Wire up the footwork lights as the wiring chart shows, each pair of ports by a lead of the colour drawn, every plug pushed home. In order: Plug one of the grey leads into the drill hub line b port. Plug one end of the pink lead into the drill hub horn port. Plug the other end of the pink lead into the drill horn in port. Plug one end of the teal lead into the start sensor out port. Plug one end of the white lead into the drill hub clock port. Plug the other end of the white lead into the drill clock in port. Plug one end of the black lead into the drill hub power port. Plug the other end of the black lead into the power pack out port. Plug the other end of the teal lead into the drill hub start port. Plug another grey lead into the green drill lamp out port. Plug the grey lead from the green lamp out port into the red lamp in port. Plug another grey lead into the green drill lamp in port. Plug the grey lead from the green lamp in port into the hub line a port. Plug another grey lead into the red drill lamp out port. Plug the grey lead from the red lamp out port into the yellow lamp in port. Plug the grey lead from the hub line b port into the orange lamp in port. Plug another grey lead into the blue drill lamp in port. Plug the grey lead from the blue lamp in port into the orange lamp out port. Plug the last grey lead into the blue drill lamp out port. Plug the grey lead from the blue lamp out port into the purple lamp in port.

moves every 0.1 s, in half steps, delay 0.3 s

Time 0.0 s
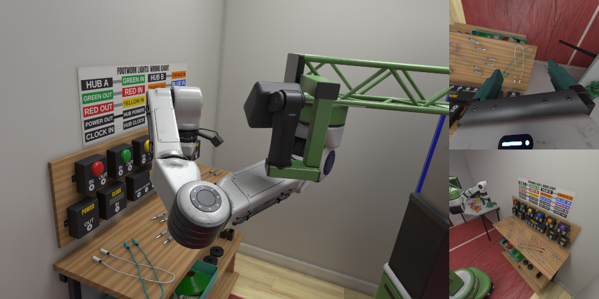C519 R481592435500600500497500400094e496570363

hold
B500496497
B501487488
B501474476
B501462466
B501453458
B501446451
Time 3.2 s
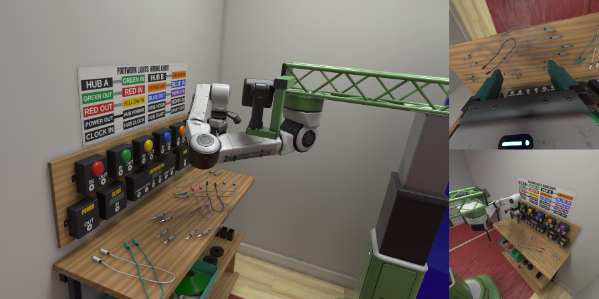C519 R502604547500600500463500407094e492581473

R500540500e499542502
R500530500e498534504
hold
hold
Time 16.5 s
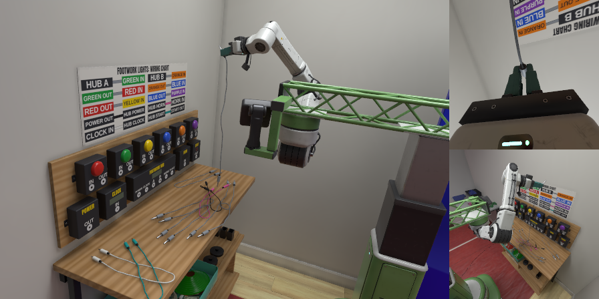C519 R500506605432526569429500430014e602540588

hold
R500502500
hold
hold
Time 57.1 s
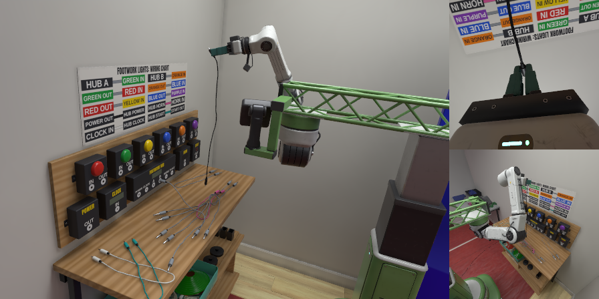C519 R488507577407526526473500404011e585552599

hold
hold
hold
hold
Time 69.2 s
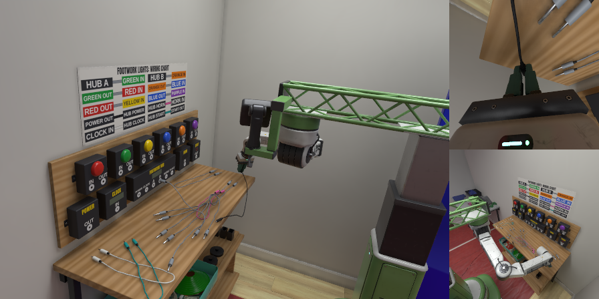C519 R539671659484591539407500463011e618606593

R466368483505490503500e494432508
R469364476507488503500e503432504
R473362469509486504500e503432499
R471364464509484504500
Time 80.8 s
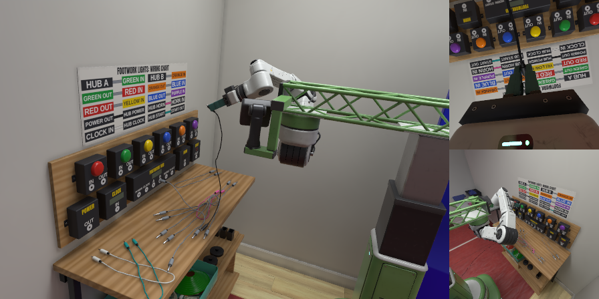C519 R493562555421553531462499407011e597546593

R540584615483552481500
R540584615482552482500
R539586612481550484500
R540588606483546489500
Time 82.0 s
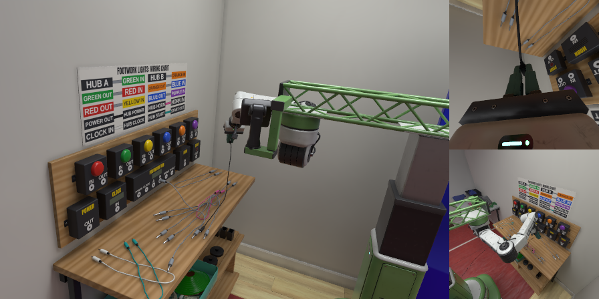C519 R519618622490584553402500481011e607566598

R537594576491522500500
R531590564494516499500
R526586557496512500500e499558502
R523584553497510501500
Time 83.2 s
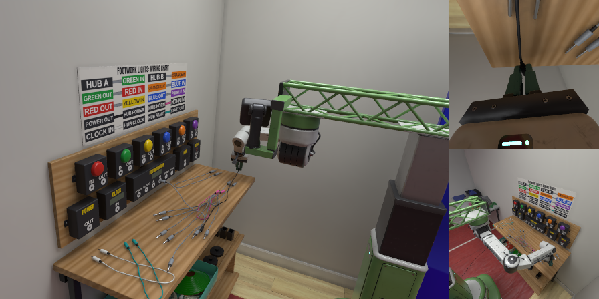C519 R538673662507591541401500517011e605599600

R501524507e495522497
R499516502
R499510502
hold
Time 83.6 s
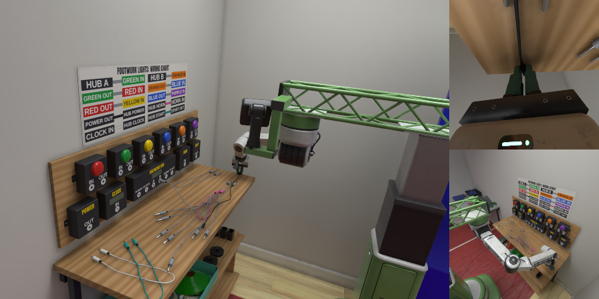C519 R540681666507591542401500517011e603605599

hold
hold
R500498500500500500521
hold
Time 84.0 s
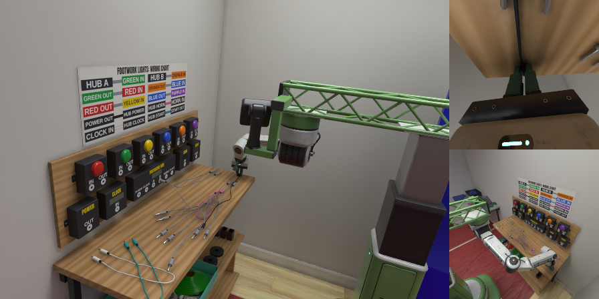C519 R540684667507591542401500517011e602607599

hold
hold
hold
hold
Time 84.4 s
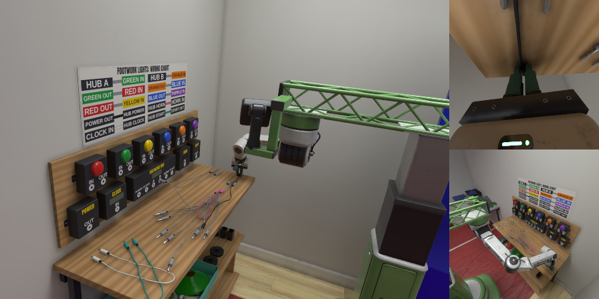C519 R540684667507591542401500517011e602607599

hold
hold
R500488500
R499474497500502500500
R495458487500504500500
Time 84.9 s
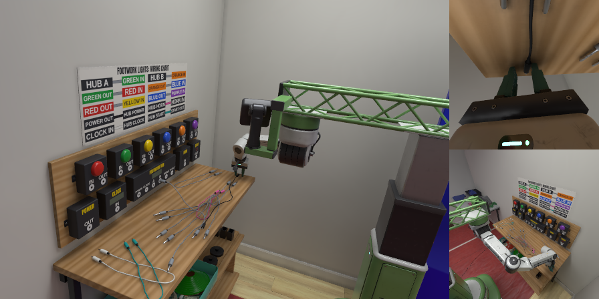C519 R540684667507591542401500517032e602607599

R485452471500506500500
R469458445500510500500
R456470421500516500500
R445482402498520499500e473494509
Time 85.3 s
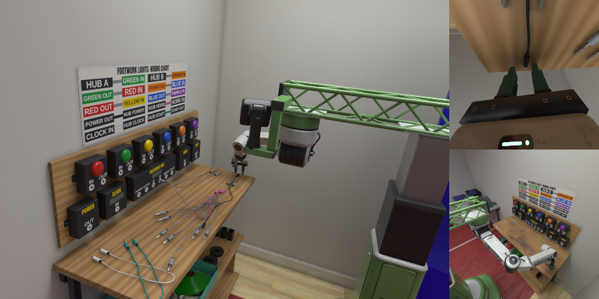C519 R539677665508591542402500518032e603604599

R442486394498522499500e462504510
R439490391498522499500e450508511
R439490391500522500500e444510511
R440490389500522500500e433512510
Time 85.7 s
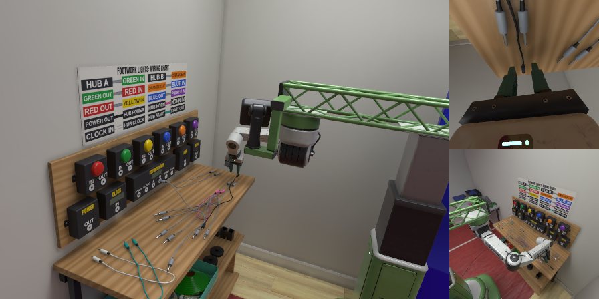C519 R531672651511591541404500528032e601600601

R440490389500522500500e428518507
R442490394498522499500e420502508
R448490406498520499500e415468510
R461492430500514500500e429456508
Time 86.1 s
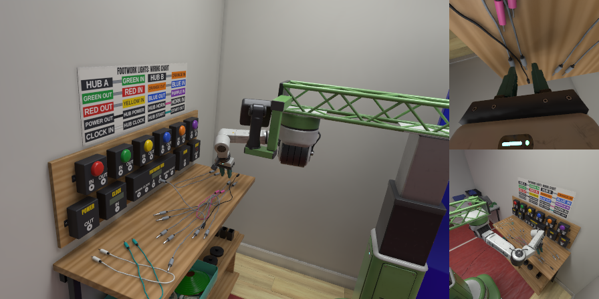C519 R517669625518591538410499544032e590602603

R476494453500510500500
R489498477
hold
hold
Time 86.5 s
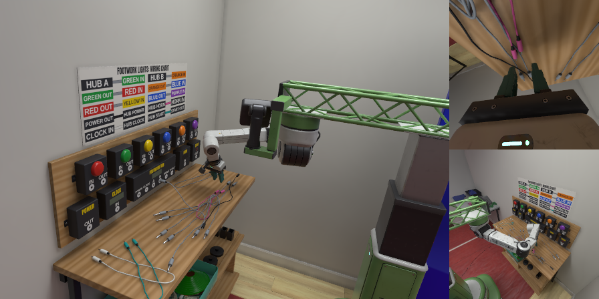C519 R507668607523590536416499555032e574598605

hold
R500498500500500500485
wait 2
R500500500
hold
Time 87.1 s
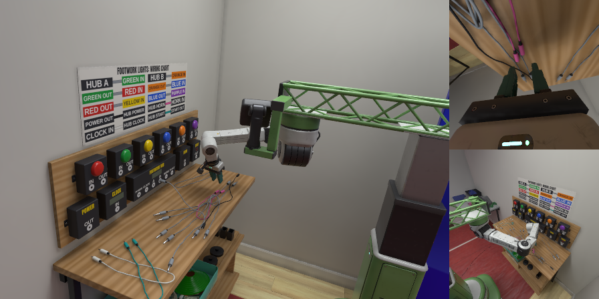C519 R507668605524591535417500556032e571598605

hold
R500510500503500499500
R500526500506500496500
R500548500510500494500
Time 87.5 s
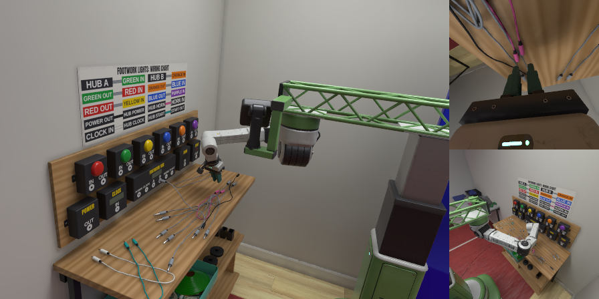C519 R506668605524591535417500556017e571597605

R501564498511500490500
R501562498511500492500
R497542501
R496522505
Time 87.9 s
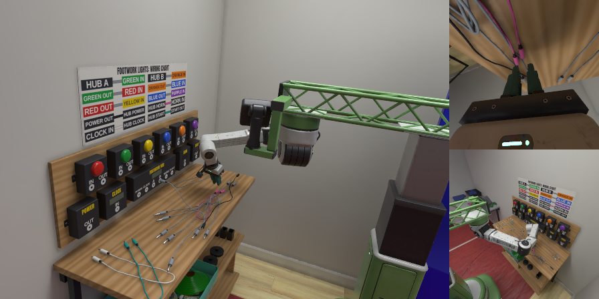C519 R506673606526589539417500556017e568600604

R494510504
R494506504
R497504501
hold
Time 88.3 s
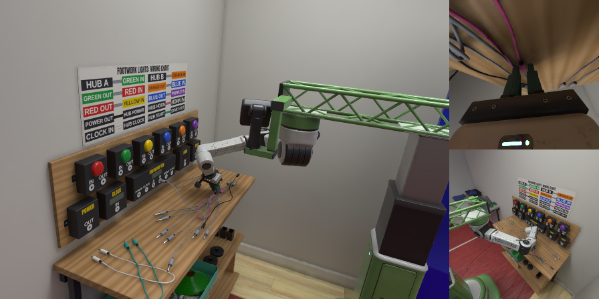C519 R506683606529586543418500557017e564604603

R500500500
R500500500500500500483
hold
hold
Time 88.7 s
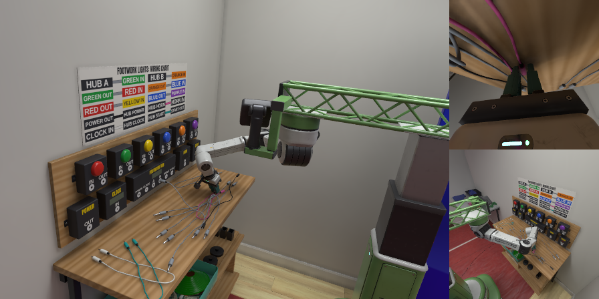C519 R505684606529586543417500556017e563605603

hold
hold
hold
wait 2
R500484500
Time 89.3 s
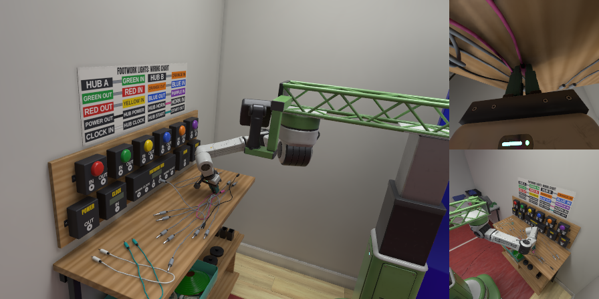C519 R505684606529586543417500556011e563605603

R501466503e507486503
R502438505500498500500e512464508
R503416508500494500500e510426511
R503396521501486498500e514404511
R504388538501478498500
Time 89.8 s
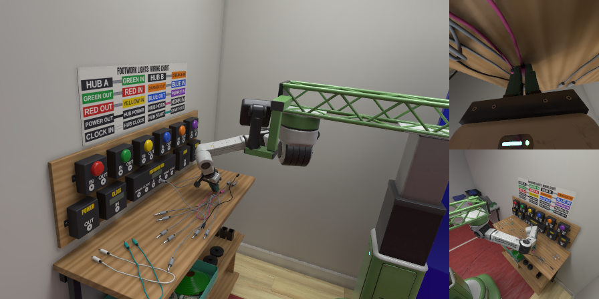C519 R505680606529586543417500556011e564603603

R507384550503470499500
R508382557503464499500
R509380560504462497500
R509380560504462497500e564424487
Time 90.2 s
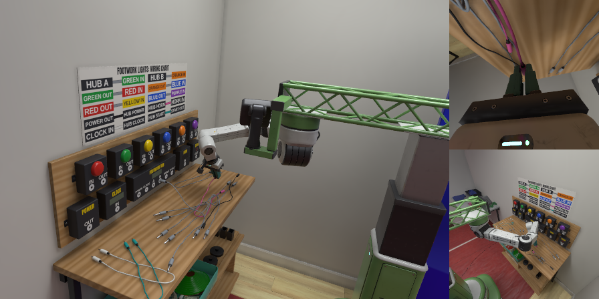C519 R506661611525585546412500548011e568586605

R507380559504462500500e570444485
R509382560504462500500e568458484
R507380559504462500500
R507380559504460500500
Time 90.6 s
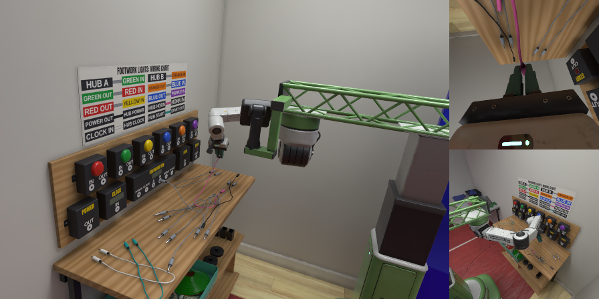C519 R507636623513584553403500523011e580568604

R507380559504460500500
R508380557506462501500
R505376549512464503500
R502370541520464505500
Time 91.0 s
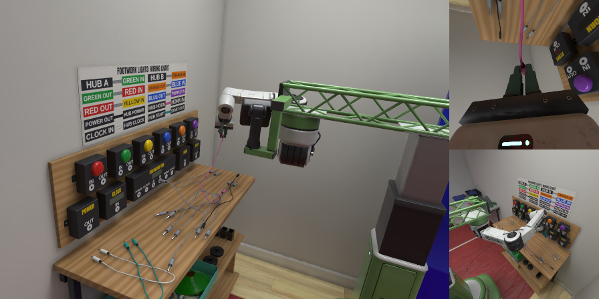C519 R509611635497583556400500495011e593558599

R498364528531468510500e539480479
R494360517537472516500e539494483
R494368508539474516500e538498485
R496382505536478517500
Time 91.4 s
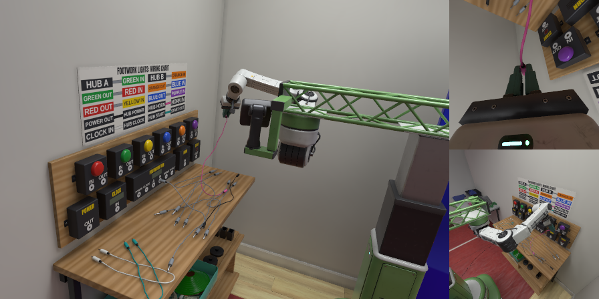C519 R510585646480578560405500469011e602551595

R495400502530482517500
R495414502526484515500
R495420502522486515500
R497422501522486515500
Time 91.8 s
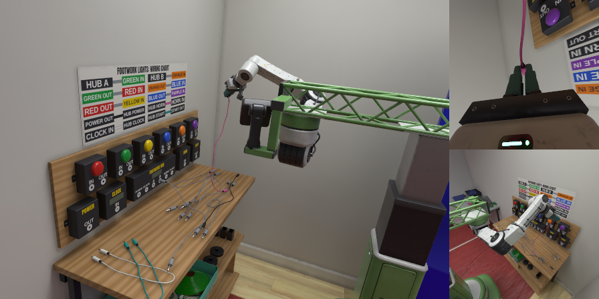C519 R509557648460557572413500451011e609550591

R496424500522486515500
R496422500521486517500
R496416498522486519500
R496408498524484520500
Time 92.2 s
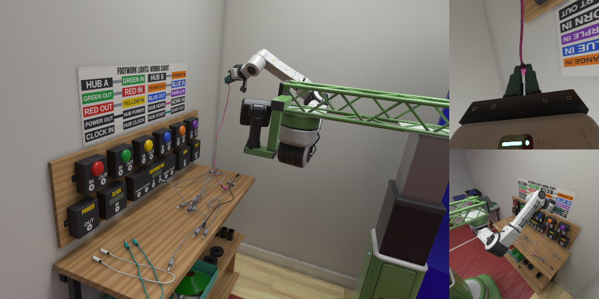C519 R508540648447540575418500442011e613550589

R496402498525482521500
R496400498524482523500e490526515
R499418497519484520500e489522514
R499442497514490513500e489514510
